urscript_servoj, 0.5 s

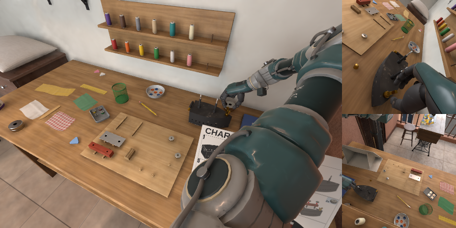R joints 43 117 -104 69 7 50 74, 143 -709 144, 0 -2 -100, 100 8 0, 25, tips 15 27 124, 24 67 126, 6 67 125, -10 40 66, -22 39 60. Torso joints 732. Base. Head -60 45. Camera 90 -78 657, 36 -61 -71, -86 -51 0
servoj([0.7587, 2.0490, -1.8161, 1.2110, 0.1302, 0.8701, 1.2949])
rq_move(188)
set_thumb([0.015, 0.027, 0.124])
set_index([0.024, 0.067, 0.126])
set_middle([0.006, 0.067, 0.125])
set_ring([-0.010, 0.040, 0.066])
set_little([-0.022, 0.039, 0.060])
set_torso([0.732])
set_base([0.000, 0.000, 0.0000])
set_head([-1.0393, 0.7793])

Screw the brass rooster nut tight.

servoj([0.7960, 1.8225, -1.8434, 0.8220, -0.0195, 1.3618, 0.9369])
set_thumb([0.015, 0.026, 0.124])
set_index([0.023, 0.067, 0.126])
set_middle([0.006, 0.067, 0.126])
set_ring([-0.010, 0.040, 0.065])
set_little([-0.021, 0.039, 0.060])
set_base([0.000, 0.000, 0.0003])
